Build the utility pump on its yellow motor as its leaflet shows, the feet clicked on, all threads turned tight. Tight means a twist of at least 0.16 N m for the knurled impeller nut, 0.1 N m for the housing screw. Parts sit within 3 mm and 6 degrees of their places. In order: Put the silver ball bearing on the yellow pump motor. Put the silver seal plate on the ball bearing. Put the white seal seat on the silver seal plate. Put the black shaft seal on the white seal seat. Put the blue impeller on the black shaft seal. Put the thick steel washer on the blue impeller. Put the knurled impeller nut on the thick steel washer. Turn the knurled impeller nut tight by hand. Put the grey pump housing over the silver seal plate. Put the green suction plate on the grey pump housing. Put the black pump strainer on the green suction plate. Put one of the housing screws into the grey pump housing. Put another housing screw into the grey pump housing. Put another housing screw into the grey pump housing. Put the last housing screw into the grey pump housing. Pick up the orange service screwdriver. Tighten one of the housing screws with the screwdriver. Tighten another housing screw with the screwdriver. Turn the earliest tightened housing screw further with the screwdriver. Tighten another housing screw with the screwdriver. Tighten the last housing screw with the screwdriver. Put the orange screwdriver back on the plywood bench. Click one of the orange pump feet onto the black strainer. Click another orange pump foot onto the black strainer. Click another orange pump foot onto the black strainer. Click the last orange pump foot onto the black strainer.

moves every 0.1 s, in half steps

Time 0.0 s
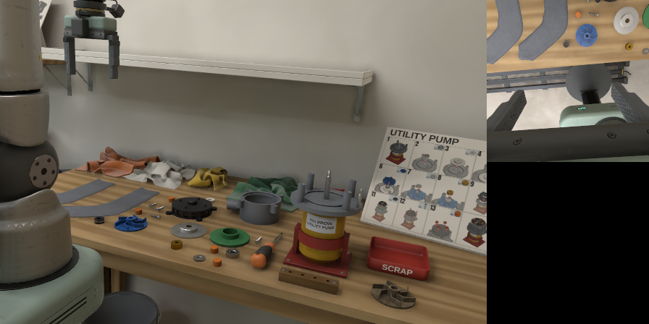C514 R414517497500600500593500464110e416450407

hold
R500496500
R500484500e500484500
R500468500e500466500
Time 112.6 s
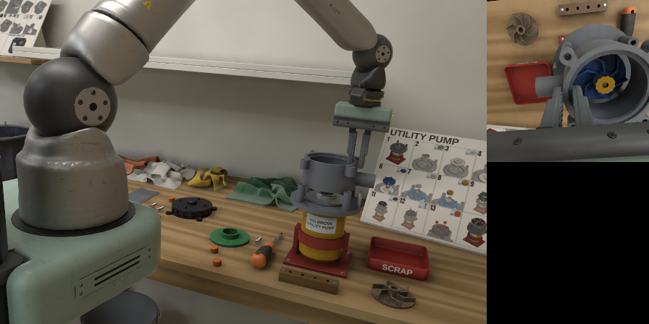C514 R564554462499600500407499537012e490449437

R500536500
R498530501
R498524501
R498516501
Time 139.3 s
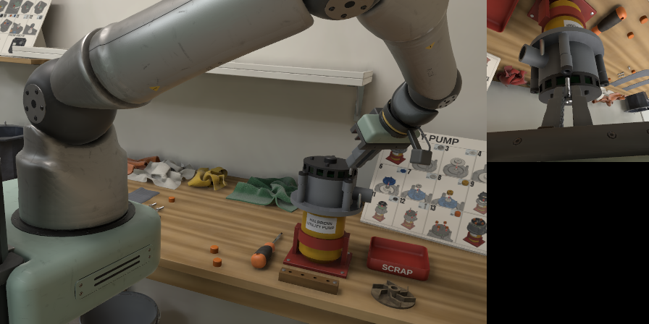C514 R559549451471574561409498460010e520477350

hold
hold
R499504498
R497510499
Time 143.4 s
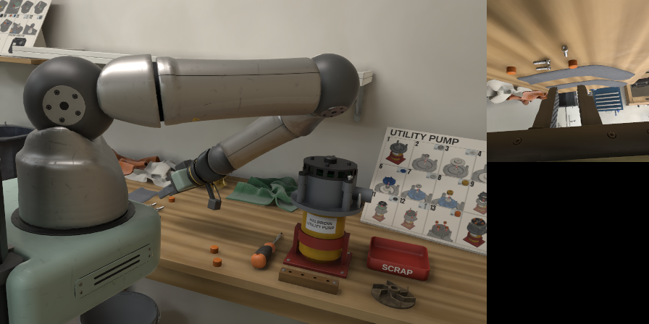C514 R454593511434558547442499419024e535509418

R471540517503498501500e492536533
R488524506e497522513
Re498508505
hold
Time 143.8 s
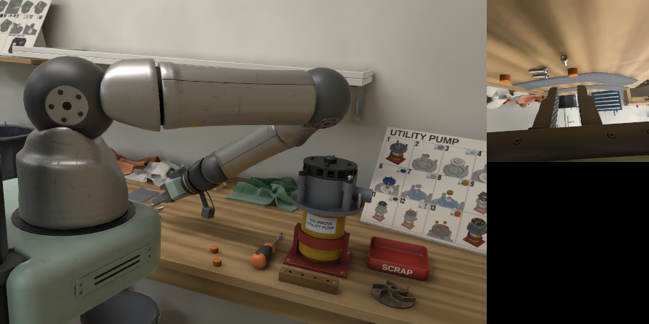C514 R451598512433557547442500418024e533514422

hold
R500500500
R499508503
R497524504
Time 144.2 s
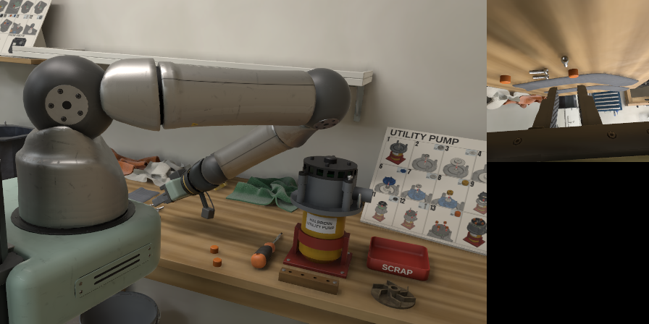C514 R451599513433557548442500419024e533515423

R496538505500502500500
R496542505
R497536504
R498528501
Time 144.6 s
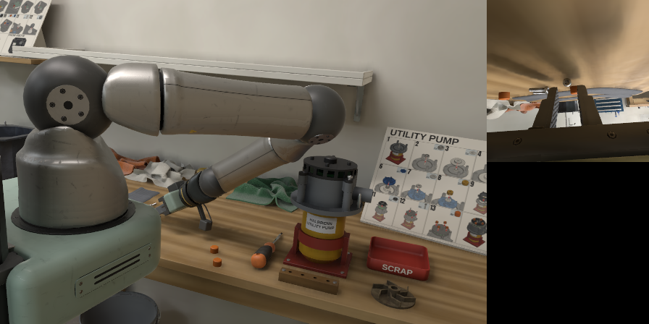C514 R450607514433557548441500419024e533522425

R500518500
hold
hold
R500500500500500500476
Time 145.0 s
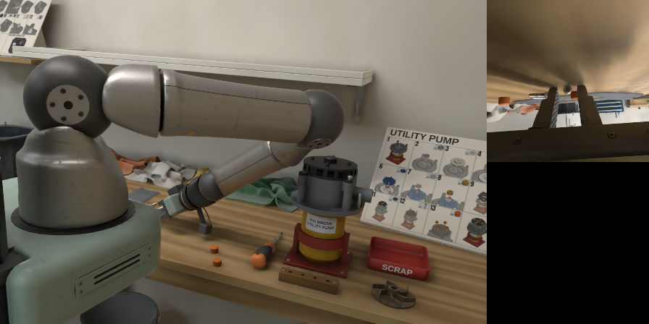C514 R450609514434557548441500419024e532524425

hold
hold
hold
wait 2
R502480499499500498500
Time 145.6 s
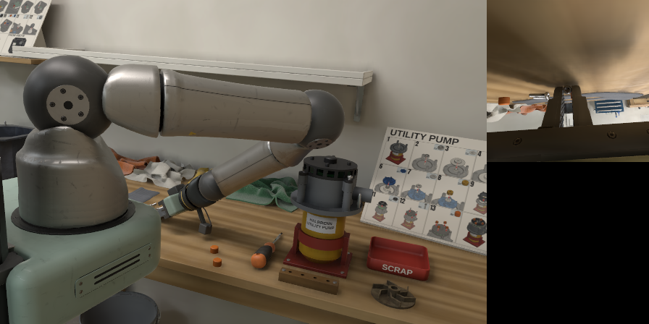C514 R450608513434557548441500419010e532524425

R512460496495500496500
R541440488487500489500e495394503
R570426480479502481500e486352494
R591424471471502474500e466330495
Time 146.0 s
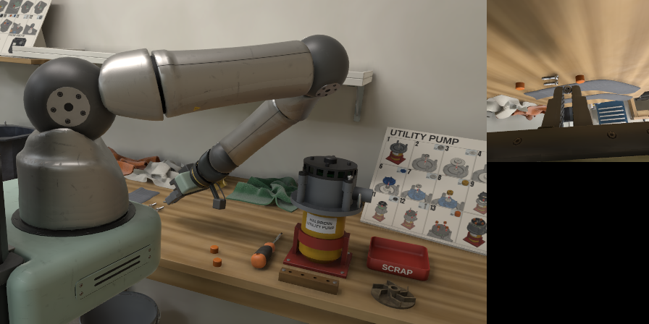C514 R461594510441569542440497420010e531502425

R601430469464502469500e446332501
R607434468461502464500e426342509
R611434466459502460500e413360515
R612436465458504457500e408384518
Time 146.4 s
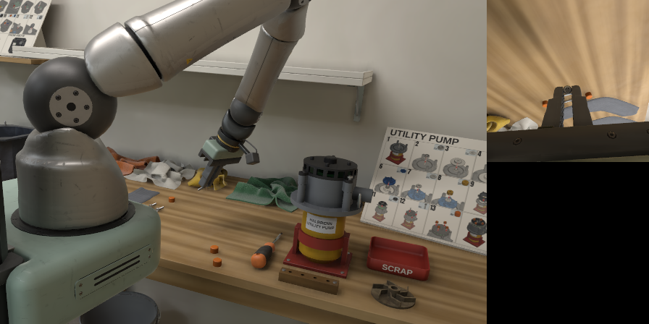C514 R485580502464591519437491423010e517468425

R616434463457504455500e410406522
R616432463458504454500e418428524
R619432464460506453500e431450527
R619434464461506455500e444470527
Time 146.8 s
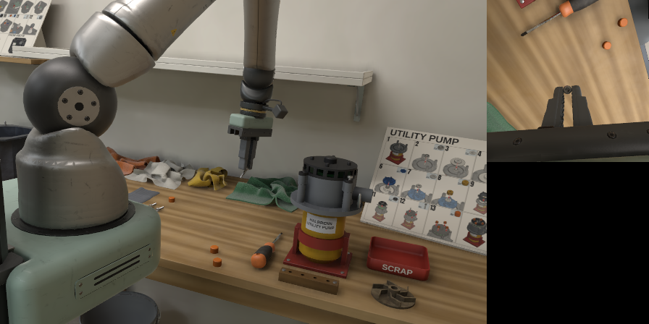C514 R510565494497599490430491429010e500451430

R619432464464504456500e458482524
R617432465467504458500e472490519
R615434466471504461500e483498515
R603444469477502469500
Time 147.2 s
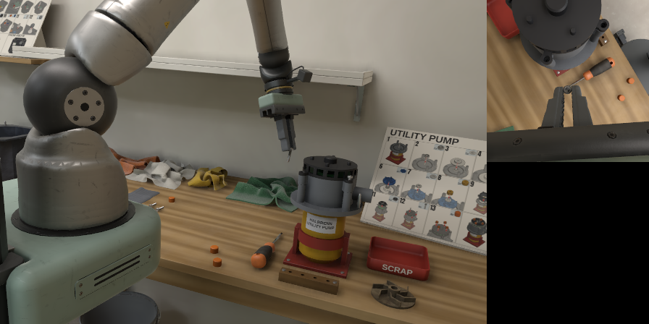C514 R534550486524592468426496433010e493448433

R587458476484500477500
R555484485491500487500
R524508494495500494500
R508512498
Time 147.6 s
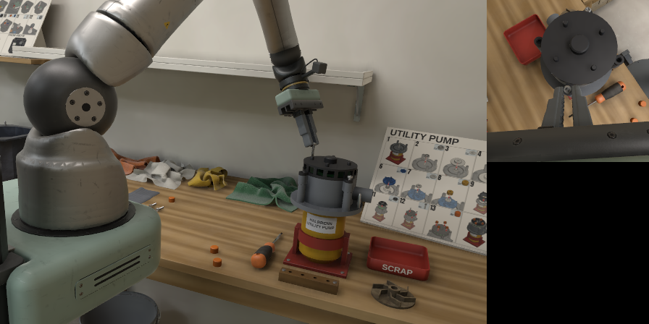C514 R544548484531587462426498433010e493450435

R502506499
hold
hold
R500506500502502499500
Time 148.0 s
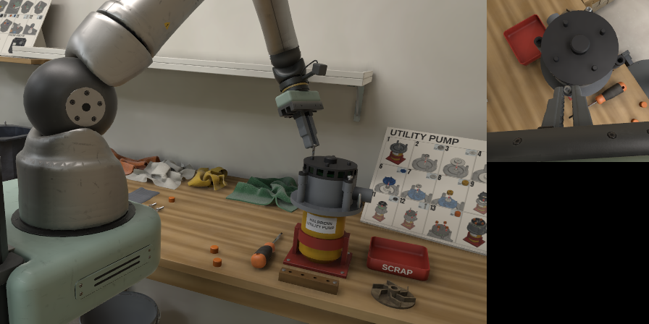C514 R544548484532587462426498433010e494450435

R499512498505502497500
R499514498
R500514500
R500518500
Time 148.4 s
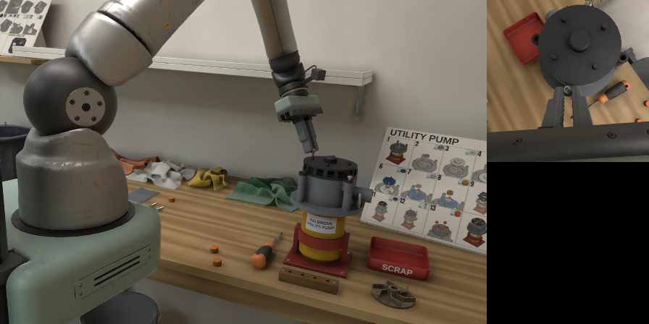C514 R544551483532588464425500434010e494450435

R500520500502500499500
R500522500
R500520500
R500512500
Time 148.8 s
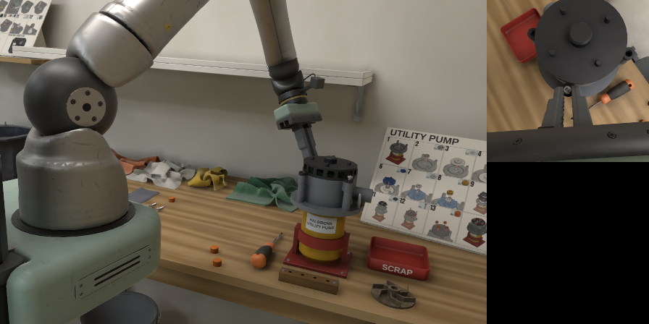C514 R544556483533588465425501434010e494452437

R500504500
hold
hold
R500500500500500500510
R500500500500500500509
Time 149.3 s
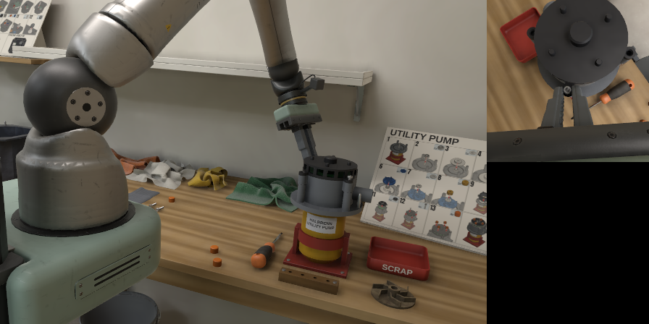C514 R544556483533588465425501434020e495452437

hold
hold
R500496500
R498482501
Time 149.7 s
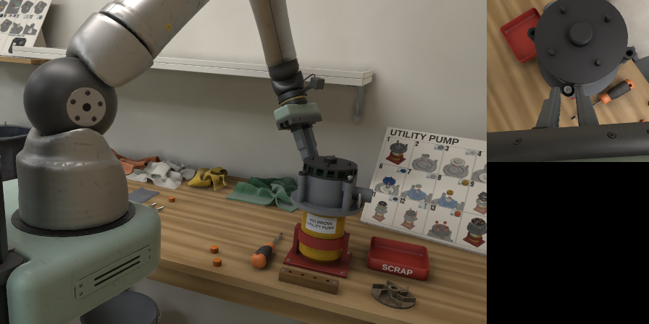C514 R544555483533588465425501434019e495452437

R488472504501496502500
R451488523503482505500e488484490
R413514540505468511500
R393532550506456512500
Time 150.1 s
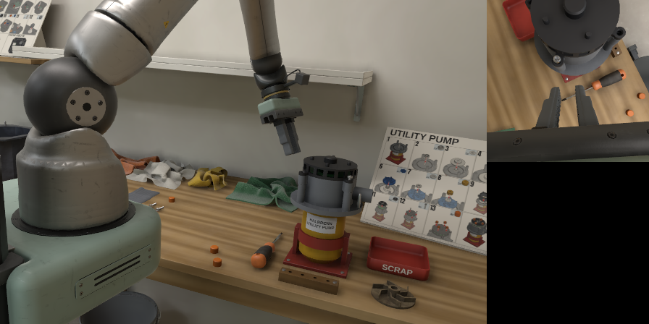C514 R531555489533590473438500422019e492449435

R391540554509446513505
R392542553511438512500e483492506
R392544553512434510500e486496507
R392544553512430505500e482500514
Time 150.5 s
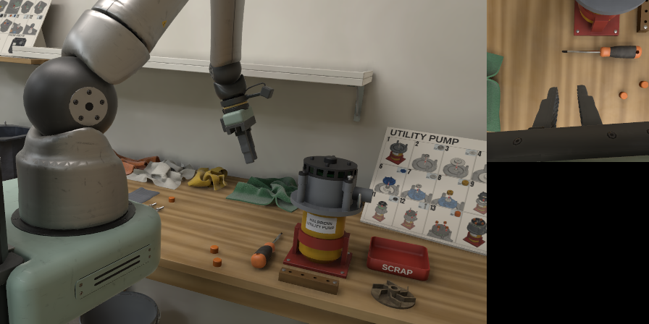C514 R508564501534594496481503402024e487447437

R390544557513426503500
R391544556513424498500
R391544554514422493500e464508539
R391544554516424487500e460514545
